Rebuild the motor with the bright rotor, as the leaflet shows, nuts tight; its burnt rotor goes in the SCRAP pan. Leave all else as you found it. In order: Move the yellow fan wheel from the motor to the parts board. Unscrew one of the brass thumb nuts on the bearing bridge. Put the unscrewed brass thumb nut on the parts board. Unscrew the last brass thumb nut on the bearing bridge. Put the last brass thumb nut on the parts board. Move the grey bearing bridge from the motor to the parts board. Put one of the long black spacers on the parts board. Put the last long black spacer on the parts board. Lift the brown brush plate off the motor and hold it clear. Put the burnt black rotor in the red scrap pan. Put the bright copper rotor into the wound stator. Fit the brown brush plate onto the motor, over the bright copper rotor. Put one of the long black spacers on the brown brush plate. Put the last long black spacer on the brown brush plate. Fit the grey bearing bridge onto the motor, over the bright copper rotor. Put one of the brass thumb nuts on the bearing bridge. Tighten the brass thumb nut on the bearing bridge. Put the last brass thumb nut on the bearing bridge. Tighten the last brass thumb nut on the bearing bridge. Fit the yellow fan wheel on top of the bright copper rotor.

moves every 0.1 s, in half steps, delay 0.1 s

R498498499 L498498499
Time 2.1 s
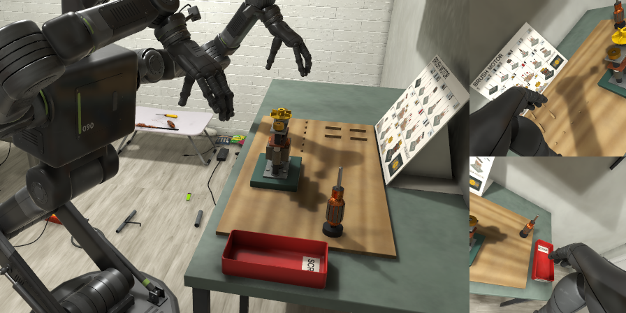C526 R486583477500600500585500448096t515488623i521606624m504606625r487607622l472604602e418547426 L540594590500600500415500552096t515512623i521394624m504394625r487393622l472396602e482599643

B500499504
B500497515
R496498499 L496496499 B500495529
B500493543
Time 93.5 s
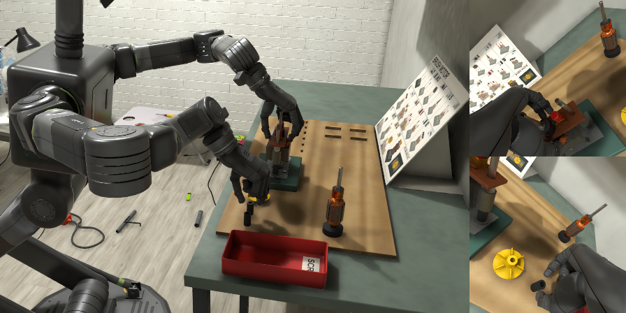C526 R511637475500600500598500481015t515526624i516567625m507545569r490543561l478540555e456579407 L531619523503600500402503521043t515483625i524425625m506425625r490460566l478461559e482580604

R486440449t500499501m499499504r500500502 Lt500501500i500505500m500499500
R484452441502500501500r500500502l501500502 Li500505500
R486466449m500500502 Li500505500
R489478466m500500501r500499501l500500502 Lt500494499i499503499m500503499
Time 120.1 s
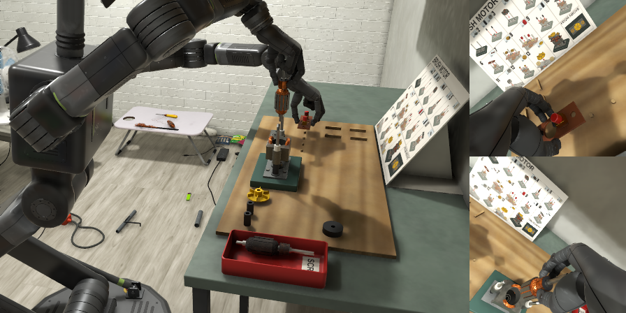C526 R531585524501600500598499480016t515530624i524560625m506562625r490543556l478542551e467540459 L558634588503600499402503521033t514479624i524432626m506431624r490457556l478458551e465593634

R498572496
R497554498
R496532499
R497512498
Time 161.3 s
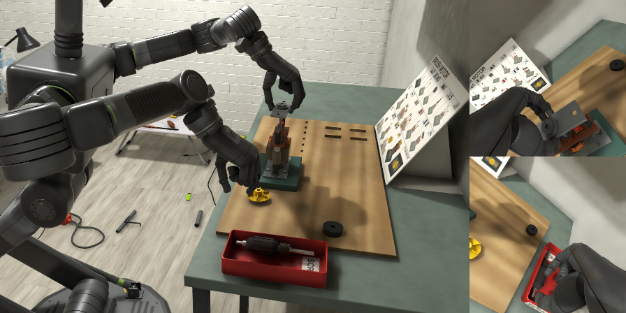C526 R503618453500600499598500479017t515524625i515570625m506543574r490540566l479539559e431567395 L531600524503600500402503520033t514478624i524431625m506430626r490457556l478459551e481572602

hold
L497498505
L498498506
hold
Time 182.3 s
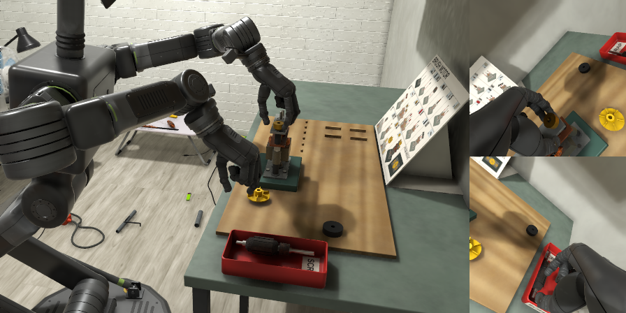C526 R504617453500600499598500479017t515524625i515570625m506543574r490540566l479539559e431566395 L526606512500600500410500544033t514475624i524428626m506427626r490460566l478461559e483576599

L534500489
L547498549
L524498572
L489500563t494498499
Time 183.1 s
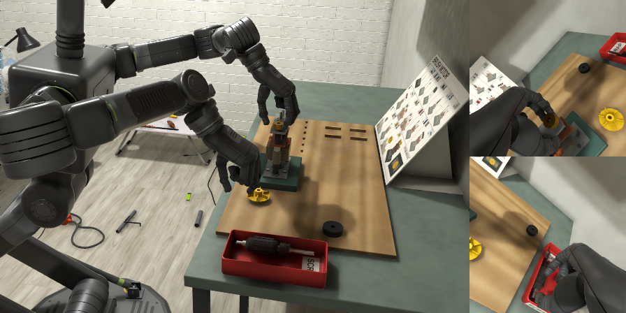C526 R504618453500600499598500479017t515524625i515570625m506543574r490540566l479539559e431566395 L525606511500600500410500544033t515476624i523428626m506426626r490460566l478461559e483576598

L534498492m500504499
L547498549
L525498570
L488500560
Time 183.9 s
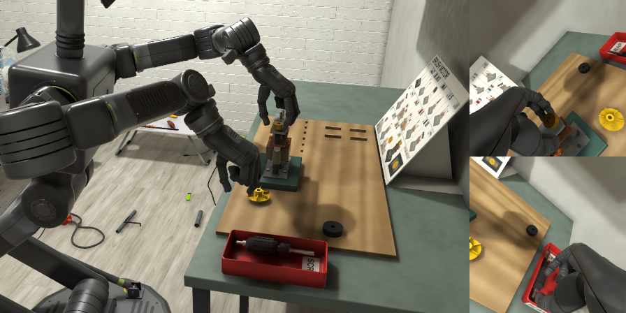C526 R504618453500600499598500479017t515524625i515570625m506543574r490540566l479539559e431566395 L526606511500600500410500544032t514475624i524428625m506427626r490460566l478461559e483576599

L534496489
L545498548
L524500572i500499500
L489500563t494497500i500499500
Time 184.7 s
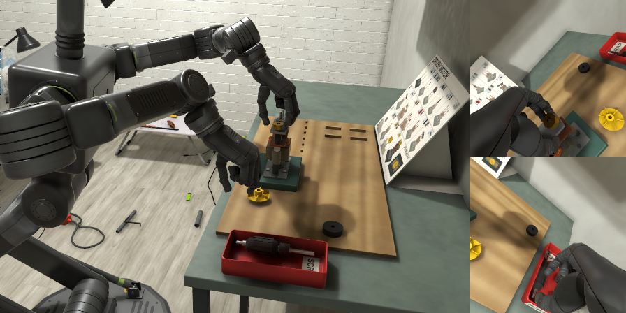C526 R504618453500600499598500479017t515524625i515570625m506543574r490540566l479539559e431566395 L525606511500600500410500544033t514475624i523428626m506427626r490460566l478461559e483576598

L534498492i500502499e503500481
L547498549e497508522
L522500571e492510548
L487500561e488506553
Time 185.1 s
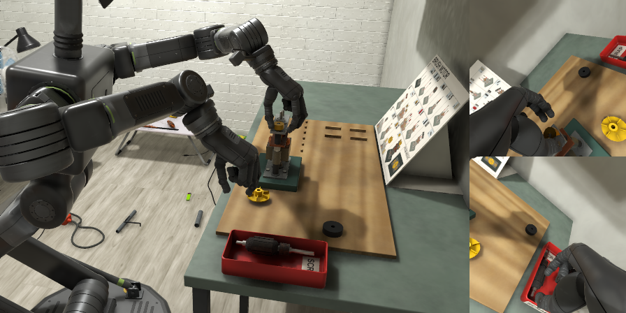C526 R503617452500600500598500479017t515524625i515570625m506543574r490540566l479539559e431566395 L531606511500600501411499545035t522481625i523431625m506431625r490460566l478461559e483575594

L461498512t495495499
L451496455t499499500
L471496429
L504498440
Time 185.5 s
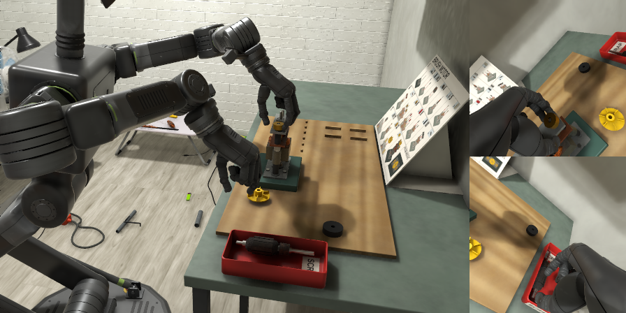C526 R504618453500600499598500479017t515524625i515570625m506543574r490540566l479539559e431566395 L526606512500600500410500544033t515476624i523427625m506427626r490460566l478461559e482576599

L532498488
L545498548
L535498565
L522500546
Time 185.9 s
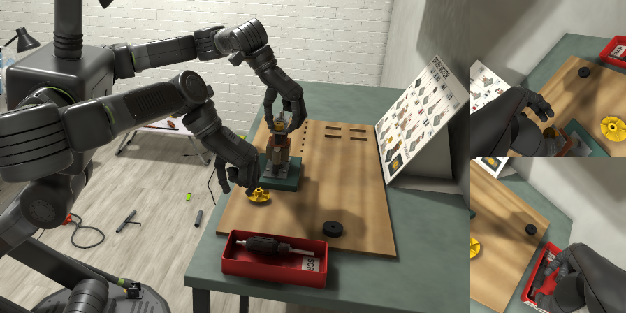C526 R503618452500600500598500479017t515524625i515570625m506543574r490540566l479539559e431566395 L531606511499600500411499545036t522481625i523431625m506431625r490460566l478461559e484576594

L509498518t493492499
L498498499t498497499
Lt500499500
hold
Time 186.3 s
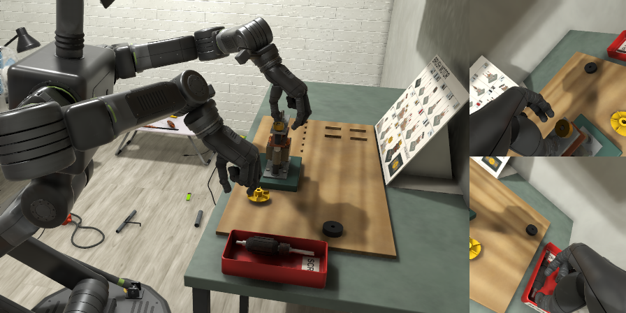C526 R504618452500600500598500479017t515524625i515570625m506543574r490540566l479539559e431566395 L533606514500600500411500545029t514475624i523431625m506431625r490460566l478461559e483577597

Lt501501500
hold
L498496503
hold
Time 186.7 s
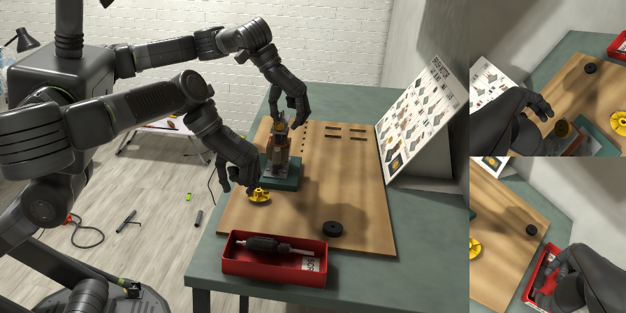C526 R503618453500600499598500479017t515524625i515570625m506543574r490540566l479539559e431566395 L533606515500600500411500545030t515476624i523431625m506431625r490460566l478461559e483577597

hold
hold
L480500491498502499500e499494502
L463502480498496499500
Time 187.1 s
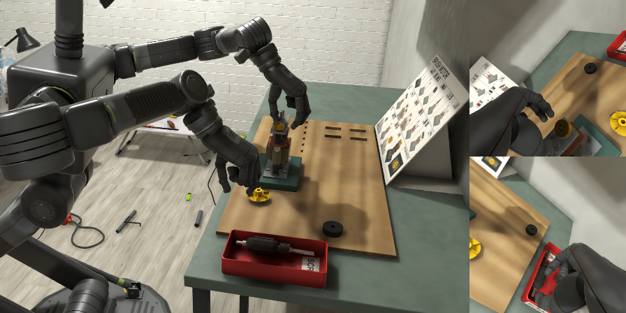C526 R503618453500600499598500479017t515524625i515570625m506543574r490540566l479539559e431566395 L533606514500600500411500545030t515476624i523431625m506431625r490460566l478461559e483577597

L469502481500458500500
L487500494502416501500
L497498501500394500500
L499498502500398500500e502472412
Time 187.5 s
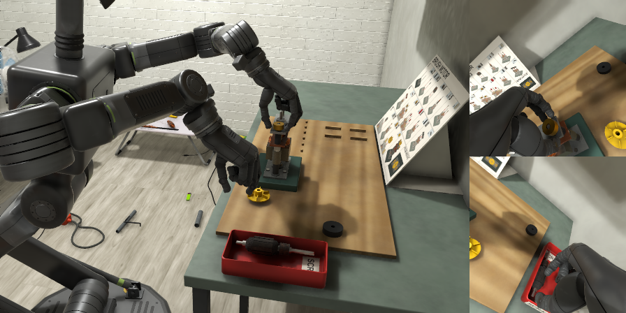C526 R503617453500600499598500479017t515524625i515570625m506543574r490540566l479539559e431566395 L528607511500600500400500507030t515476624i523431625m506431625r490460566l478461559e483573591

L499496502501436498500
L498496503501474498500
hold
Lt500498500i500501500m500502500
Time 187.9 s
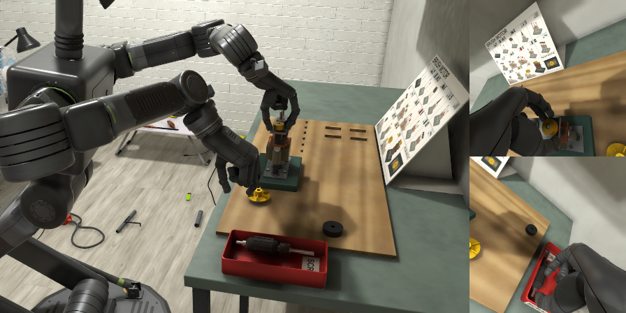C526 R503618452500600500598500479017t515524625i515570625m506543574r490540566l479539559e431566395 L528606511500600500405501468030t515476624i523431625m506431625r490460566l478461559e483569580

Lt500496500i500504500m500505500
Lt500496500
Lt500496500i500504500m500505500
Lt500496500i500504500m500505500
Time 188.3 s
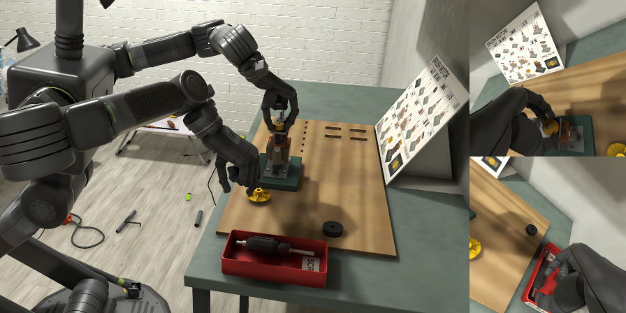C526 R503618453500600499598500479017t515524625i515570625m506543574r490540566l479539559e431566395 L528607511500600500405501468023t515473624i523434625m506435625r490460566l478461559e483569580

Lt500501500m500499500
Li500501500m500499499
Lt501485496i499505499m500508497r500500499l501500499
Lt503470489i498513495m499516493r500500497l501500497
Lt503470489i498513495m499515494
L498498503500504500500i498513495m499515494r500500497l501500497
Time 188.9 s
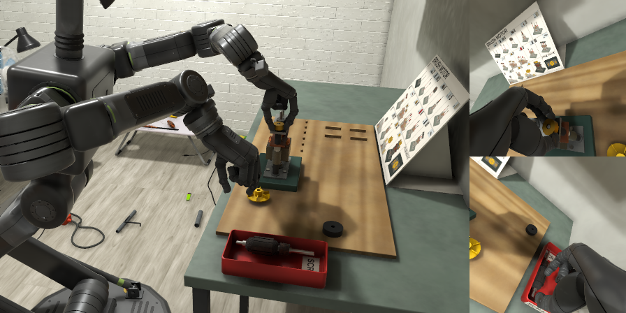C526 R503618453500600499598500479017t515524625i515570625m506543574r490540566l479539559e431566395 L528607511500600500405500468018t516470624i523437625m506437625r490460565l479461558e483569580

L498498503500522500500r500500497l501500497
L498498503500540500500r500500497
L498498503500550500500t501471488i499514495m500515493r500500497l500500498
L499498502499554502500t500467485i498516494m500516492r500500497l500500498
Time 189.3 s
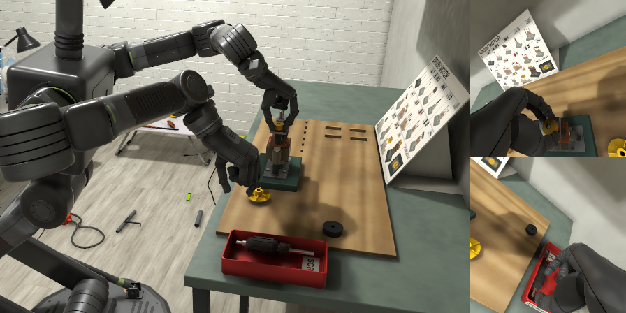C526 R503618453500600500598500479017t515524625i515570625m506543574r490540566l479539559e431566395 L528607511500600501402501482017t518470624i523438625m506438625r490460561l479461555e484570584

L499498502497552501500t500463482i498518493m499518491l500499498
L499498502498552499500t500462481i497519492r500499498e496512541
L499498502498552499500m499519491l500499499
L499498502500554500500m501518491l500499499
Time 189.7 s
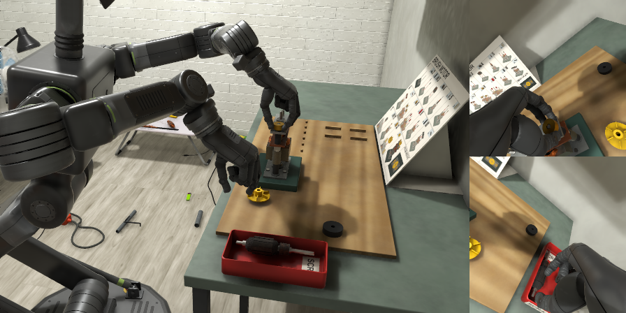C526 R503618453500600499598500479017t515524625i515570625m506543574r490540566l479539559e431566395 L528607511500600500402500521016t519469624i523438625m504439625r491460558l479460552e483573592

L499498502500554500500t498463481r499499499
L499498502500550500500
L497498501498538499500
L497498501498526499500t495462481r500499499l500499499
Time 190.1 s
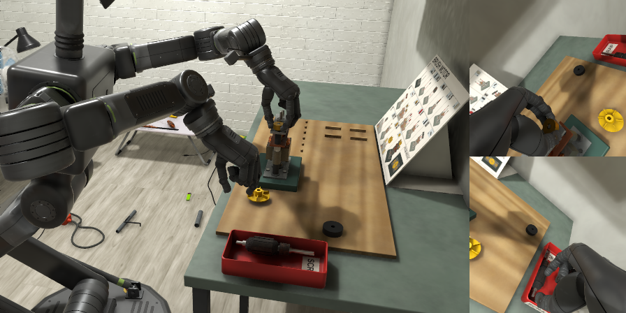C526 R503618453500600499598500479017t515524625i515570625m506543574r490540566l479539559e431566395 L528607512500600500417500556016t520469624i522437625m506439625r490459557l479459551e483577598

L497496501500520500500
L497496501500518500500
L497498501500518500500t494462481r500499499
L499498502500496500500
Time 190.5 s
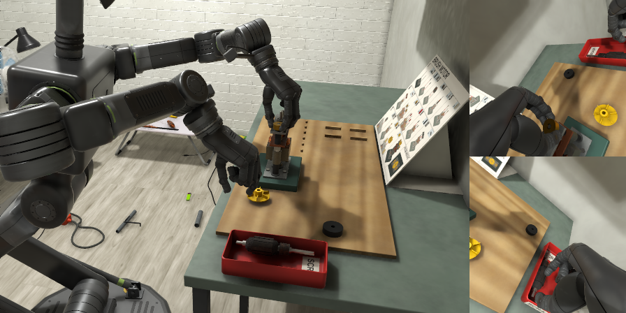C526 R503618453500600499598500479017t515524625i515570625m506543574r490540566l479539559e431566395 L528607512500600500427500568016t521469624i522437625m506439625r490458556l478458551e483580599

Lt493462481
hold
hold
Lt493462481i499518493m499517491
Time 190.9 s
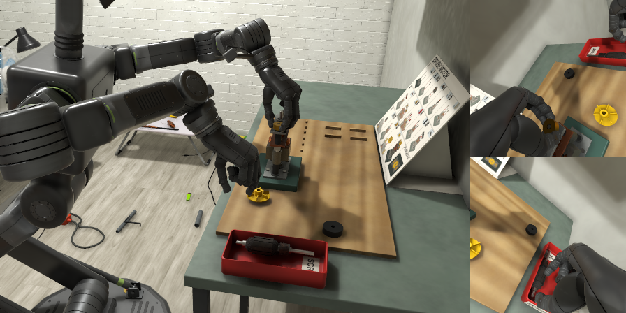C526 R503617453500600499598500479017t515524625i515570625m506543574r490540566l479539559e431566395 L528607512500600500425500566016t519470624i522438625m507439625r490457556l478458550e483579599

Lt494472489i499513496m499512495
Lt497492498i499504499m500504499
Lt500501500i499499500m500499500
Lt500501500i499499500
L496498502t500501500i500498500m500498500
Lt499501500i500498500m500498500
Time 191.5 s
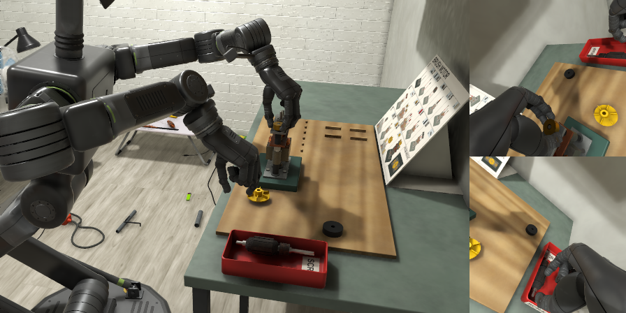C526 R503618453500600499598500479017t515524625i515570625m506543574r490540566l479539559e431566395 L528607512500600500425500567021t520473624i522436625m506437625r490457556l478458550e483579599

Lt498506500i500494500m500493500r500501502l500501501
Lt496508499i501492500m500490499r500501504l500501503
Lt496505500i501494500m500492500r500502508l501502506
Li501498500m500497500r500501506l500501504
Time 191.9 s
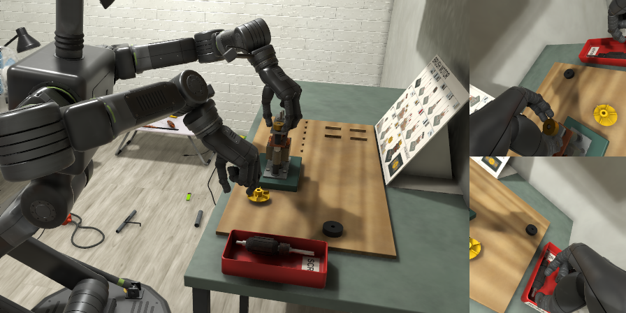C526 R503618453500600499598500479017t515524625i515570625m506543574r490540566l479539559e431566395 L528607512500600500426500567035t518479624i523429625m506429625r490459558l478459553e483579599

L499494502
L499480502t499499500r500500502l500500502
L498462506r500500502
L500442522500496500500r500500502
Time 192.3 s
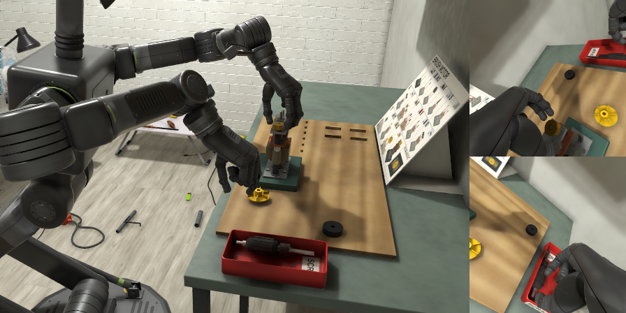C526 R503618453500600499598500479017t515524625i515570625m506543574r490540566l479539559e431566395 L528603512500600500426500567036t515479624i523428625m506428625r490460564l478460557e483578599

L502436543500492500500i500499500l500500502
L504456575500484500500r500500501
L505486603500478500500e476494568
L506498615500476500500e468504582
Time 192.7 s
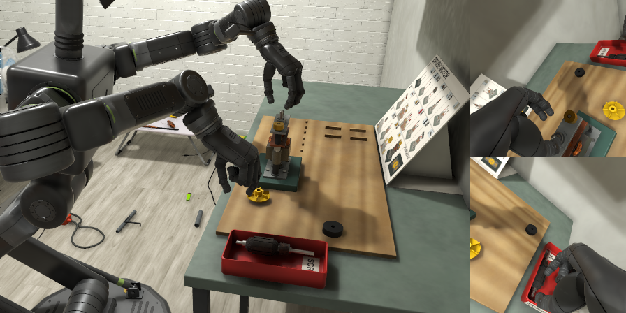C526 R503618452500600500598500479017t515524625i515570625m506543574r490540566l479539559e431566395 L530595526500600500419500558036t515479624i523427625m506428625r490460566l478460559e479574608

L506504613500478500500l501501501e465506576
L506520608500478500500
L506536601500478500500
L506562591500480500500
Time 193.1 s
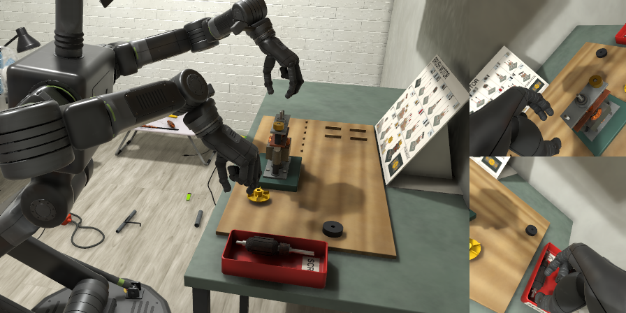C526 R503617453500600499598500479017t515524625i515570625m506543574r490540566l479539559e430566395 L531597546501600500411501546036t515479624i523427625m506428625r490460566l479461560e474576620

L507574579500484500500
L504584575500484500500
L504586573500484500500
L503586570500486500500
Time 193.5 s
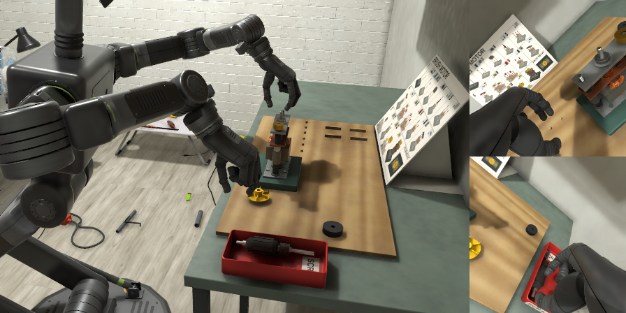C526 R503618453500600499598500479017t515524625i515570625m506543574r490540566l479539559e431566395 L533616565500600500406500533036t515479624i523427625m506428625r490460566l479461560e464587635

L503586570500486500500e463532537
L502580564500486500500
L503572560500488500500
L502552543500492500500
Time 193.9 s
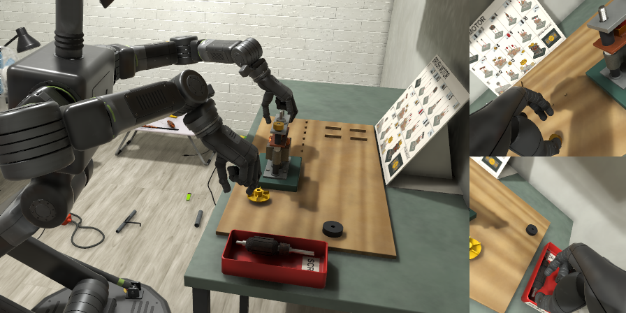C526 R503618453500600499598500479017t515524625i515570625m506543574r490540566l479539559e431566395 L534632577500600500403500525036t515479624i523427625m506428625r490460566l479461560e458593641

L500534529500494500500
L498514513501496498500
hold
hold
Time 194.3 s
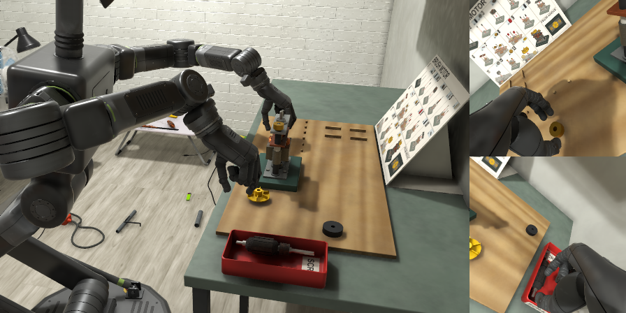C526 R503617453500600499598500479017t515524625i515570625m506543574r490540566l479539559e431566395 L535638583501600500402501521036t515479624i523427625m506428625r490460566l479461560e455596644

hold
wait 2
L501498498
hold
hold
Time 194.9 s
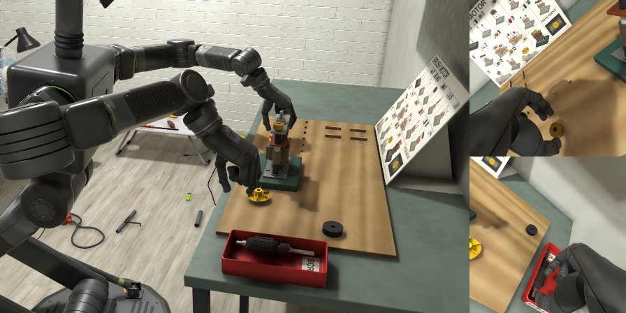C526 R503617453500600499598500479017t515524625i515570625m506543574r490540566l479539559e431566395 L535638582501600500402501521036t515479624i523427625m506428625r490460566l479461560e455596644

hold
L499510502501500503500
L499522504501498503500
L498526503
L499522502
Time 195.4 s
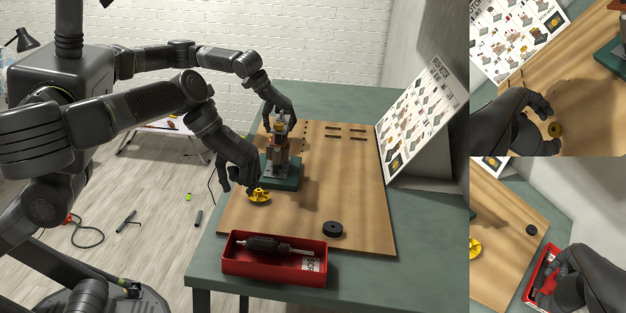C526 R503617453500600499598500479017t515524625i515570625m506543574r490540566l479539559e431566395 L535641583499600500402499520036t515479624i523427625m506428625r490460566l479461560e455597643

hold
L497502501
hold
Lt500495500i500504500m500504500
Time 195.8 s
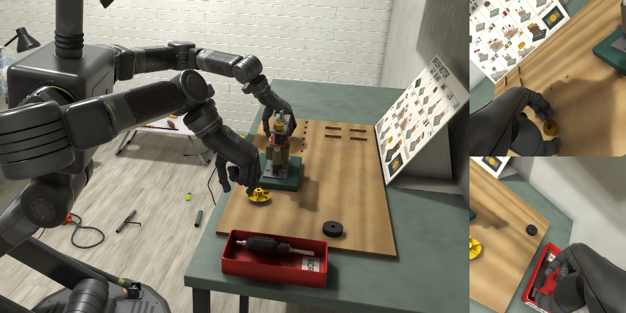C526 R503617453500600499598500479017t515524625i515570625m506543574r490540566l479539559e431566395 L535644583499600500402499520036t515479624i523427625m506428625r490460566l479461560e455598643

hold
Li500504500m500504500
Lt500496500i500504500m500504500
Lt500496500i500504500m500504500
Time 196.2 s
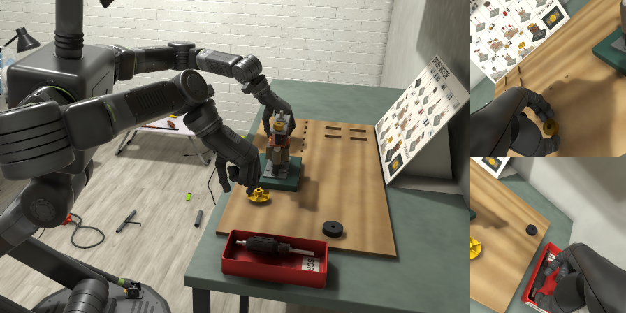C526 R503617453500600499598500479017t515524625i515570625m506543574r490540566l479539559e431566395 L535644583499600500402499520027t515474624i523432625m506432625r490460566l479461560e455598643

Lt500496500i500504500m500504500
Lt500496500i500504500m500504500
Lt500501500i500504500m500499500
Lt500498499i500501500m500501500
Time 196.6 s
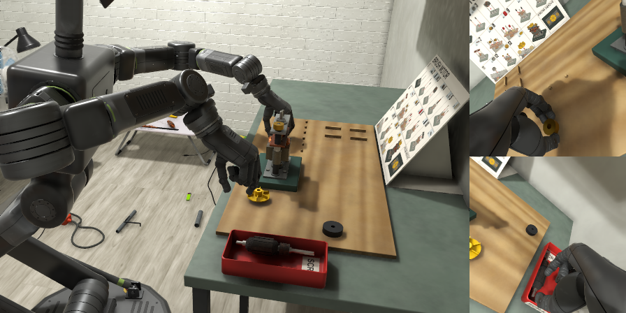C526 R503617453500600499598500479017t515524625i515570625m506543574r490540566l479539559e431566395 L535644583499600500402499520021t515472625i524436625m506435625r490460566l479461560e455598643

Lt500492498i500502499m500503499r500500499l500500498
Lt501488497i499503499m500505498r500500497
Lt501491498i499503499l501500497
Lt501491498i499504499r500500497
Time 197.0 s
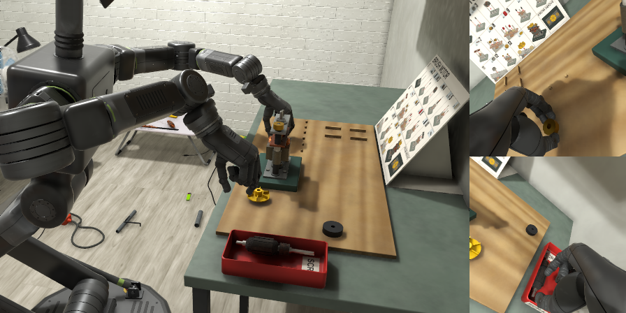C526 R503618453500600499598500479017t515524625i515570625m506543574r490540566l479539559e431566395 L535644583499600500402499520020t515471624i524436625m507435625r490460565l479461558e455598643

Lr500500497l501499497
Lt500490498r500500497
Lr500500497l500500498
Lt500490497m499505498r500500497l500500498
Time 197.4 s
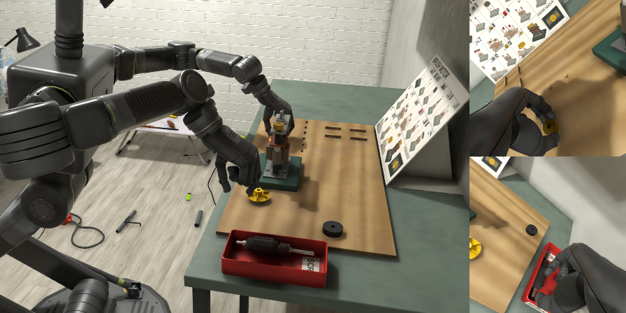C526 R503617453500600499598500479017t515524625i515570625m506543574r490540566l479539559e431566395 L535644583499600500402499520019t516470624i523436625m507435625r490460561l479460555e455598643

L498488499
L499472497r500499498l500499498
L499450487500498500500r499499498
L498428467500496500500e523468484
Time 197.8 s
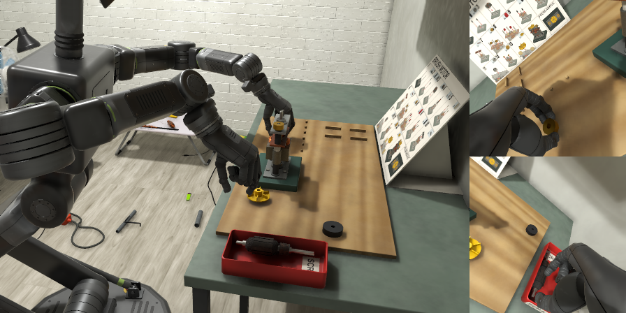C526 R503617453500600499598500479017t515524625i515570625m506543574r490540566l479539559e431566395 L535642582499600500402499520019t515470624i523436625m506435625r491460558l479460553e455597643

L497414447500492500500t500489497i499505498m500506498r499499499l500499499
L496410435500490500500t500488497i499506498m500507498
L495410429500488500500r500499499l500499499
L496408427500488500500r500499499
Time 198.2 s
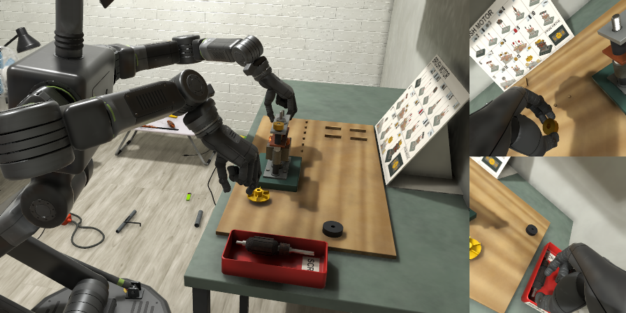C526 R503617453500600499598500479017t515524625i515570625m506543574r490540566l479539559e431566395 L535626573499600500401499515019t515470624i523436625m506435625r490459557l478459552e462590638

L496410427500488500500t501487496r500498499e546446439
L496408427500488500500
L496412427500488500500
L497418423500488500500
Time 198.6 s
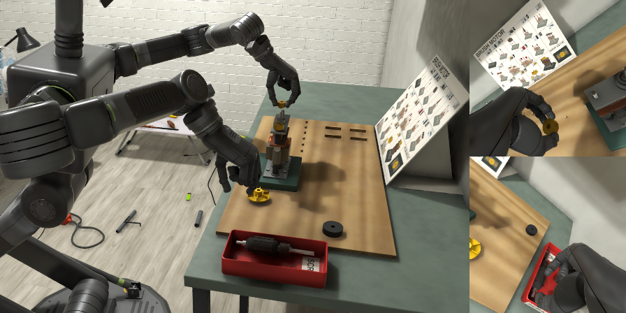C526 R503617453500600499598500479017t515524625i515570625m506543574r490540566l479539559e431566395 L534607557499600500400499506019t515469624i523436625m506435625r490457556l478458551e471580625

L497444418500488500500
L496486417500486500500
L495520436500490500500
L497534469e511506476
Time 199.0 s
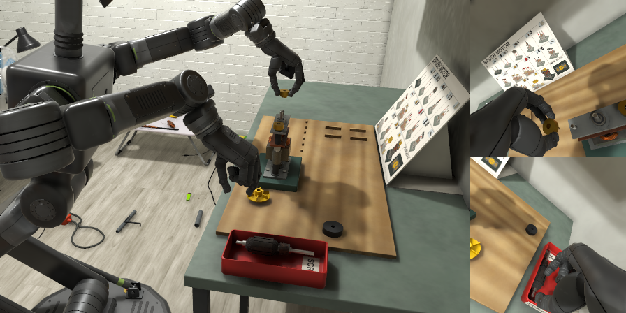C526 R503618453500600499598500479017t515524625i515570625m506543574r490540566l479539559e431566395 L534596540499600500400499497019t515469624i523436625m506435625r490457556l478458551e479572609

L499528494
L497512505
hold
L497498501
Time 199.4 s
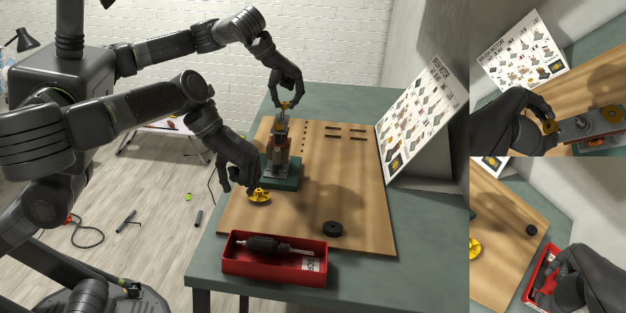C526 R504617453500600499598500479017t515524625i515570625m506543574r490540566l479539559e431566395 L534601536499600500400499495019t515469624i523436625m506435625r490457556l478458551e480573606

L499498502500498500500
L499498502
hold
L498498503
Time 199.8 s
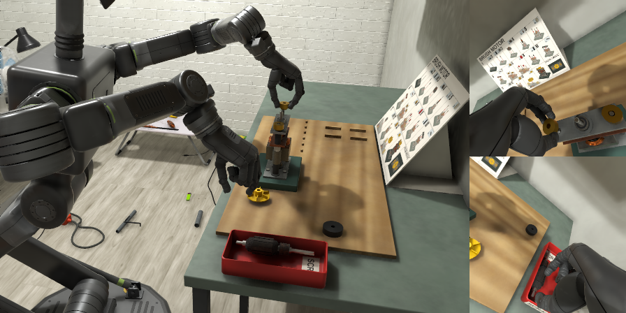C526 R503618452500600500598500479017t515524625i515570625m506543574r490540566l479539559e431567395 L533602536499600500400499494019t515469624i523436625m506435625r490457556l478458551e480573606

L495500504
L495504504499500497500t500488496
L497506505
L498508503
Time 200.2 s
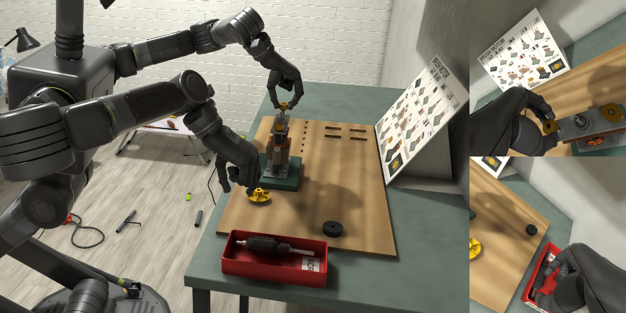C526 R503618453500600499598500479017t515524625i515570625m506543574r490540566l479539559e431566395 L533602536500600500400500494019t515470624i523436625m506435625r490457556l478458551e480574606

L497510501
L497512501
L498506503
L498500503
